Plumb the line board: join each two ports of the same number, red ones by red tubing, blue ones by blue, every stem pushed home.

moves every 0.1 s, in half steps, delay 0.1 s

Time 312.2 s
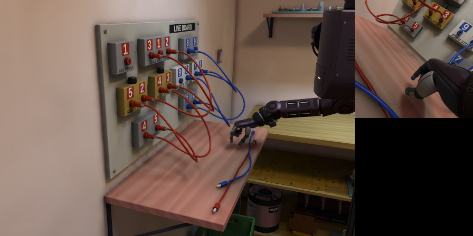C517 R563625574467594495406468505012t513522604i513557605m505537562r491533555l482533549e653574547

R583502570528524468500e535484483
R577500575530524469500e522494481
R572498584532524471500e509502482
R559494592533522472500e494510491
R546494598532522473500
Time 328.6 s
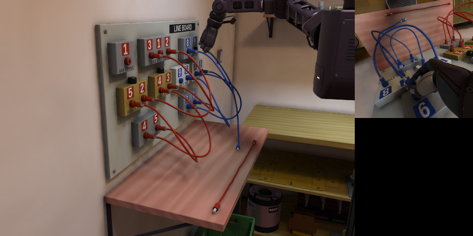C517 R531536631474563573479570432002t514529604i513550605m505536557r492534552l483533546e603490585

R481502504t503525488m500500498r500500498l500500498
R474502507
R476502508
R483500503t504525489m500501498r500501498l500501499
hold
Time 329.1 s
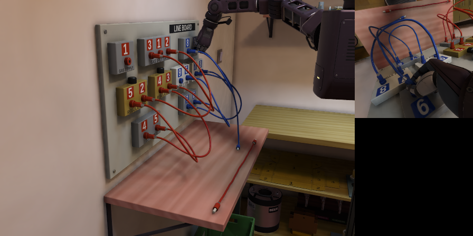C517 R526537633474563573479570432002t514529604i513550605m506537555r492533549l482533544e597490584

hold
hold
Rr499501499l500501499
hold
R499496497
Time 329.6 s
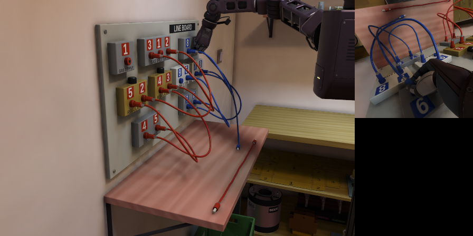C517 R526537634474563573479570432002t514529604i513550605m506538553r492534548l482534543e596490583

R498494499
R498494499
hold
hold
hold
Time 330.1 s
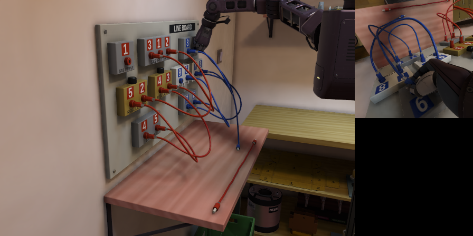C517 R525537634474563573479570432002t515528604i513550605m506538553r491535547l482535542e595490583

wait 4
R514496490499500502500
R529492486499504504500
R547492480493516517500
R557496480487526530500
R567510482480534537500
